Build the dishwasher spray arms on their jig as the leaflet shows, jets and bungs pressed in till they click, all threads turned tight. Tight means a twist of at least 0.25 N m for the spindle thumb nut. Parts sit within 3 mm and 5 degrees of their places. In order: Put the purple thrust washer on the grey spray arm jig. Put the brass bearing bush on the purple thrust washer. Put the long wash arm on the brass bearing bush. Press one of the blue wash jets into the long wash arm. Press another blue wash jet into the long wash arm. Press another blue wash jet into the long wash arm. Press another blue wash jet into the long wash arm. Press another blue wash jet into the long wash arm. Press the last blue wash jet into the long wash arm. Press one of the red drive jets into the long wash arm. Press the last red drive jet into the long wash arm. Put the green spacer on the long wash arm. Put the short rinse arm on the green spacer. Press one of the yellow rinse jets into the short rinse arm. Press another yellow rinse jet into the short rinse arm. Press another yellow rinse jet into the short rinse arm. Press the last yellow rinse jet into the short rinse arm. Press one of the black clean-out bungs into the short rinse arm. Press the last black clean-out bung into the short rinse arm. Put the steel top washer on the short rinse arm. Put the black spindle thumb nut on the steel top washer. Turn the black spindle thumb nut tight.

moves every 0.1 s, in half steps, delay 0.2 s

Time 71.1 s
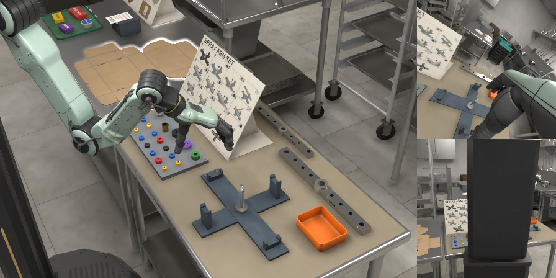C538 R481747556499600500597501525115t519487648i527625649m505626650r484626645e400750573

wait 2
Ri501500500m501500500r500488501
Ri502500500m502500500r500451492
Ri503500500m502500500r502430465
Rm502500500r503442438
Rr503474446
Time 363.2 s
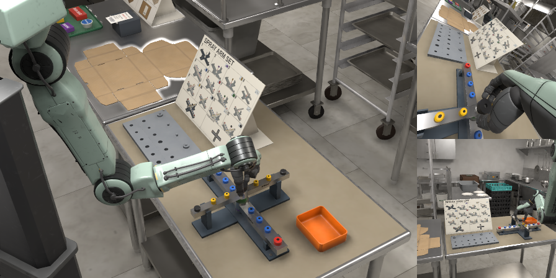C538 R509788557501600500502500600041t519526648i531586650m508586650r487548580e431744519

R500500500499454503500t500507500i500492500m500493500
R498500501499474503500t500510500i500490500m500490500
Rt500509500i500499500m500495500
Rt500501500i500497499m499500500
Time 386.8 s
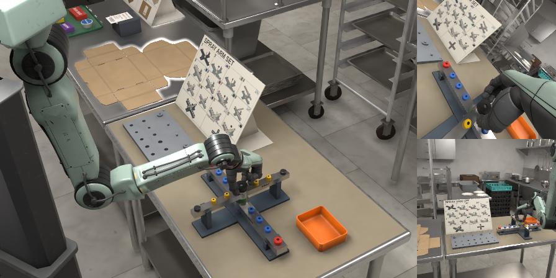C538 R509789557501600500550499587041t519526649i531586650m508586650r487548579e414748518

R502500499499416503500
R502500499499416503500
R500500500499426503500t500503500i499496500m500497500
R498500501499444503500t500507500i499493500m500494500
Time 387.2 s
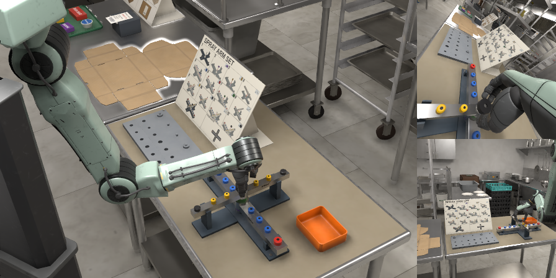C538 R510789557501600501483500598041t519526649i531586650m508586650r487548579e432744519

R498498501499466503500t500510500i500490500m500491500
R498498501499486503500t500505500i500494500m500495500
R500500500498496501500t500502499i500497499m500499500
Rt501508498i499496499m500498499
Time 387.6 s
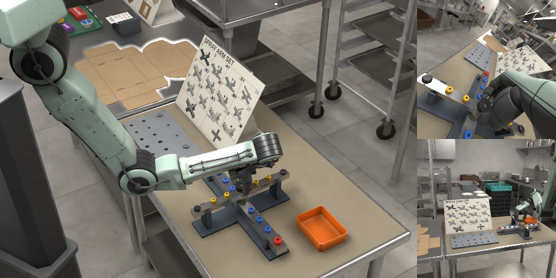C538 R509789557500600501462499592031t519530650i531580651m508580650r487548579e441740521

Rt501515497i499492498m499495498r500500497
R500500500500506500500t502523494i498488497m499491497r500500496
R500498500500518500500t503532489i498483494m499486494
R500498500500534500500t503532489r500500497
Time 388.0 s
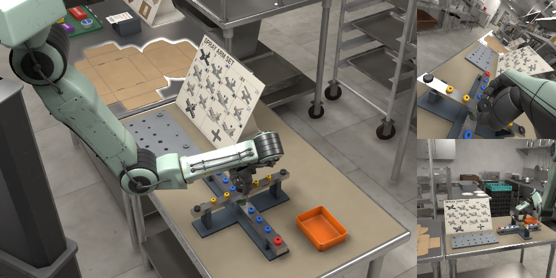C538 R509789557500600500463500593029t519532649i531580651m508579650r487548577e441741521

R500498500500550500500t503533489i498482494m500485494r500500497
R500498500500558500500r500500497
R500498500500560500500r500501497
R500498500501562497500t505533489r500501497
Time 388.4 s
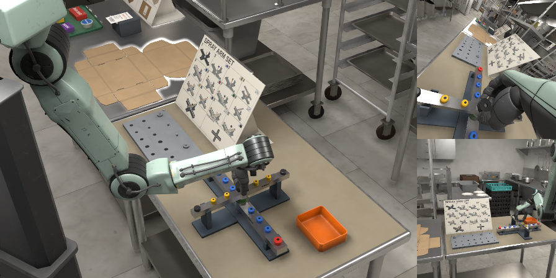C538 R509789557499600500496500600028t518532649i532578650m509579649r487548573e431744519

R500498500501562497500
R500498500500562500500r500501497
R500498500500560500500
R500498500501560497500
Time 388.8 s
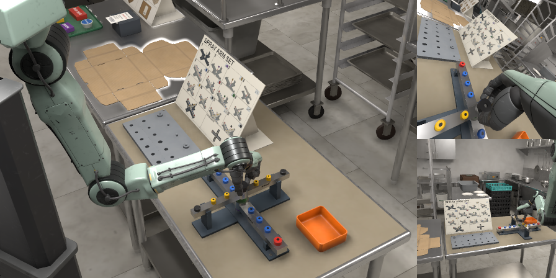C538 R509789557499600500543501590028t518532649i532578650m509579650r487550569e417748518

R500496500501562497500t506533489r500502499
R500496500499562498500
R501496502499560498500
R502496499502558499500t509533489i496484495m498484494
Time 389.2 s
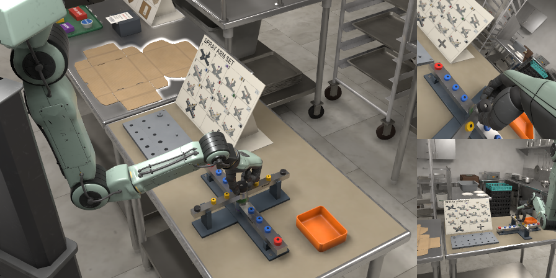C538 R509789557500600499579501561027t517532649i532577650m509580650r487552567e406749517

R502496499502558499500
R502496499500558500500
R502496499500558500500t513533489
R502496499499560498500
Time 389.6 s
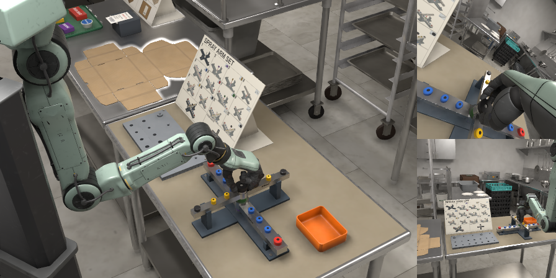C538 R509790558499600500599501517026t513533648i532576650m507579650r487552567e402749517

R501496497499562498500t516533489
R503496496500562500500
R503496496500546500500t519533489
R502496495498526501500
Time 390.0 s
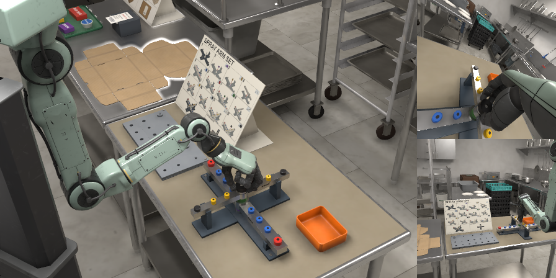C538 R509790558501600500598500478025t511533648i533575650m507579650r487552567e404749519

R501496493499516503500t522533488m500483493
R499500498500498500500
Rt524534488i495486495
hold
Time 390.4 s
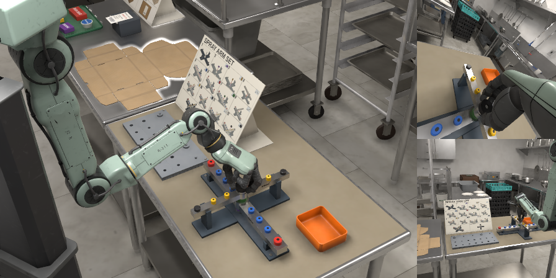C538 R509790558501600500596499470025t510533648i533575650m508579650r487552567e405749519

hold
hold
Rt515525493i497489496m499488495
Rt505507499i499497499m500496499
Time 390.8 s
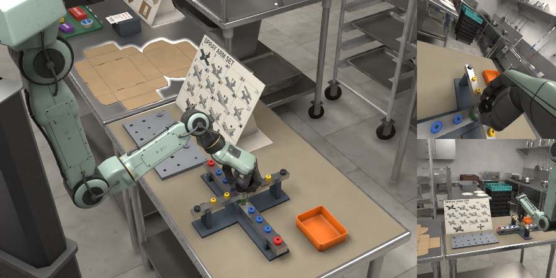C538 R509790558501600500596499472025t512533648i532575650m508579650r487552567e405749519

Rt500499500i500501500m501500500
Rm501500500
Rt501500500i500501500m500501500
Rt501500500i500501500
Rt501498500i500503500m500504500
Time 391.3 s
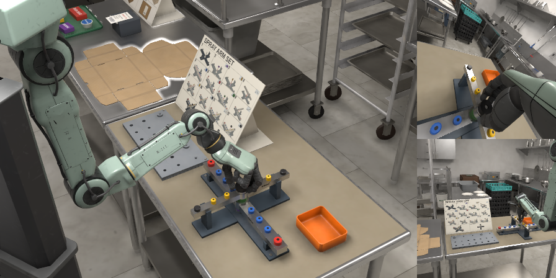C538 R509789558501600500596499470030t510530648i533577650m508581650r487552567e405749519

Rt505494500i499508500m500507500r500498504
Rt507494500i499510499r500499506
Rt506497501i498506500m500503500r500499506
Rt504500500i499501500m500500499r500499506
Rt502502500m500499499r500498505
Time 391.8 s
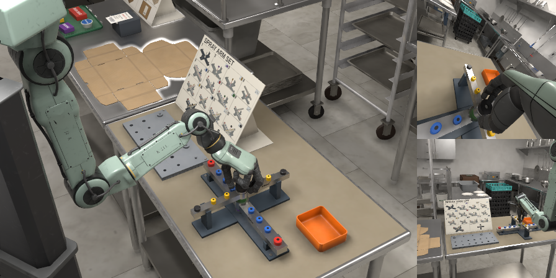C538 R509790558501600500595499470043t516525648i532586650m508587650r487551572e406749519

Rm500499500r500498505
hold
hold
R500496500t501500500
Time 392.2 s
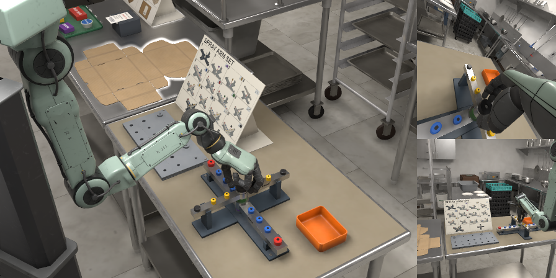C538 R509790558501600500595499470041t519526648i531586650m508587650r487548579e406749519

R500486500
R499472498
R492448493500504500500
R481426489500512500500
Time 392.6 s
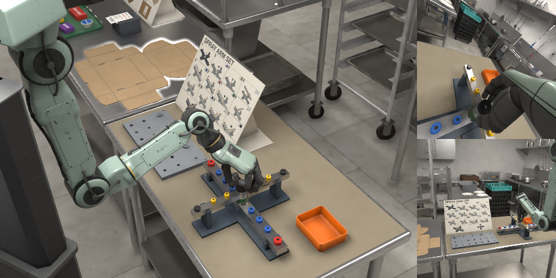C538 R509787558501600500595499470041t519526648i531586650m508586650r487548579e406749520

R463416478501518502500
R447418467499522503500
R437434459499522503500
R431454457499520503500
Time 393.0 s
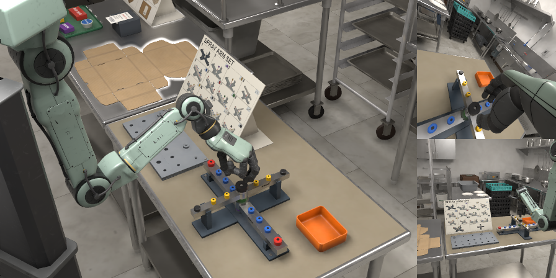C538 R502769553501600501591499459041t520526648i531586650m508586650r487548579e406749520

R437474461499516503500
R450488468499512503500
R467498476499508503500
R480502485
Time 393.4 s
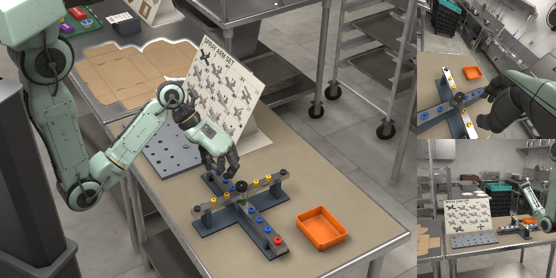C538 R490762545501600501586500449041t520526648i531586650m508586650r487548579e399749515

R490502494
R497502499
hold
hold
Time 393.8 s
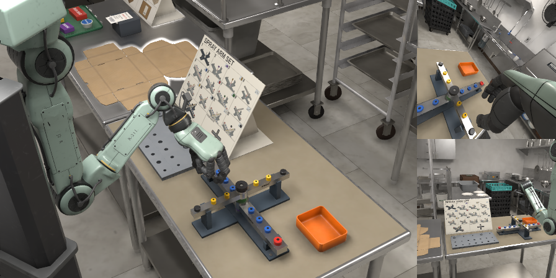C538 R486763542500600500585500447041t520526648i531586650m508586650r487548579e396749514

hold
hold
hold
hold
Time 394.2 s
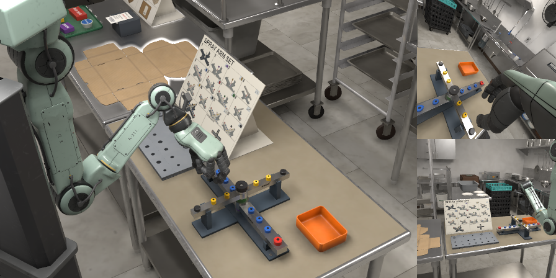C538 R486763543500600500585500447041t520526648i531586650m508586650r487548579e396749514

hold
hold
hold
hold
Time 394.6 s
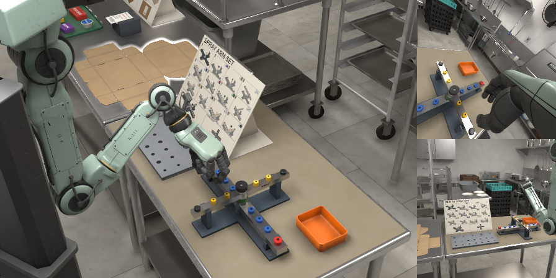C538 R486763543500600500585500447041t520526648i531586650m508586650r487548579e396749514

hold
hold
hold
hold
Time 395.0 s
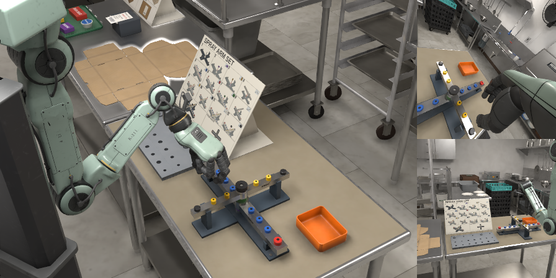C538 R486763543500600500585500447041t520526648i531586650m508586650r487548579e396749514

done
